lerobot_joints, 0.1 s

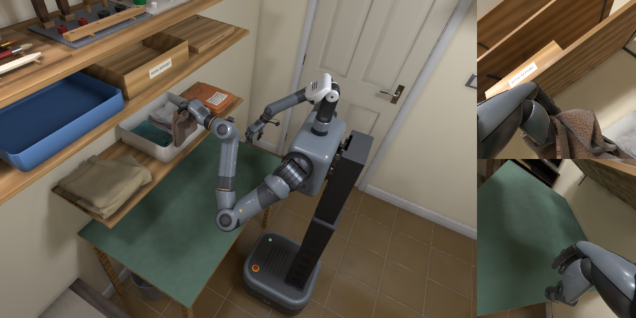R joints 26 88 -61 106 116 -26 -56, 458 -364 96, 1 -1 -100, 58 81 0, 36, tips 17 21 124, 26 73 125, 6 73 124, -15 73 121. L joints 28 40 -12 138 0 -65 44, 576 177 611, 85 -10 -52, -52 5 -85, 5, tips 11 -26 123, 23 -46 124, 6 -50 126, -13 -48 122. Torso joints 748. Base. Camera -58 998 1365, 29 -64 -71, -88 -47 7
{"right_j1.pos": 26.1, "right_j2.pos": 88.4, "right_j3.pos": -60.6, "right_j4.pos": 105.7, "right_j5.pos": 116.0, "right_j6.pos": -26.4, "right_j7.pos": -56.4, "right_grip.pos": 37, "right_thumb_x.pos": 17.1, "right_thumb_y.pos": 20.8, "right_thumb_z.pos": 123.7, "right_index_x.pos": 25.9, "right_index_y.pos": 73.3, "right_index_z.pos": 125.2, "right_middle_x.pos": 5.6, "right_middle_y.pos": 72.9, "right_middle_z.pos": 124.5, "right_ring_x.pos": -14.9, "right_ring_y.pos": 73.4, "right_ring_z.pos": 121.2, "left_j1.pos": 28.0, "left_j2.pos": 40.4, "left_j3.pos": -12.3, "left_j4.pos": 137.6, "left_j5.pos": 0.4, "left_j6.pos": -64.9, "left_j7.pos": 44.1, "left_grip.pos": 5, "left_thumb_x.pos": 11.1, "left_thumb_y.pos": -26.4, "left_thumb_z.pos": 122.5, "left_index_x.pos": 23.4, "left_index_y.pos": -46.4, "left_index_z.pos": 123.5, "left_middle_x.pos": 5.6, "left_middle_y.pos": -49.5, "left_middle_z.pos": 125.7, "left_ring_x.pos": -12.7, "left_ring_y.pos": -48.4, "left_ring_z.pos": 121.5, "t1.pos": 748.2, "forward.pos": 0.0, "left.pos": 0.0, "turn_left.pos": 0.0}

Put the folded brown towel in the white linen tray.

{"right_j1.pos": 26.1, "right_j2.pos": 88.4, "right_j3.pos": -60.6, "right_j4.pos": 105.7, "right_j5.pos": 116.0, "right_j6.pos": -26.4, "right_j7.pos": -56.4, "right_grip.pos": 38, "right_thumb_x.pos": 17.2, "right_thumb_y.pos": 20.6, "right_thumb_z.pos": 123.7, "right_index_x.pos": 25.7, "right_index_y.pos": 73.3, "right_index_z.pos": 125.2, "right_middle_x.pos": 5.6, "right_middle_y.pos": 73.5, "right_middle_z.pos": 125.2, "right_ring_x.pos": -15.2, "right_ring_y.pos": 73.5, "right_ring_z.pos": 121.2, "left_j1.pos": 28.4, "left_j2.pos": 40.4, "left_j3.pos": -12.2, "left_j4.pos": 136.8, "left_j5.pos": 0.7, "left_j6.pos": -64.6, "left_j7.pos": 44.0, "left_grip.pos": 0, "left_thumb_x.pos": 20.8, "left_thumb_y.pos": -59.7, "left_thumb_z.pos": 109.6, "left_index_x.pos": 21.6, "left_index_y.pos": -29.5, "left_index_z.pos": 114.9, "left_middle_x.pos": 5.6, "left_middle_y.pos": -38.3, "left_middle_z.pos": 119.3, "left_ring_x.pos": -13.0, "left_ring_y.pos": -47.1, "left_ring_z.pos": 120.9, "t1.pos": 748.3, "forward.pos": 0.0, "left.pos": 0.0, "turn_left.pos": 0.0}
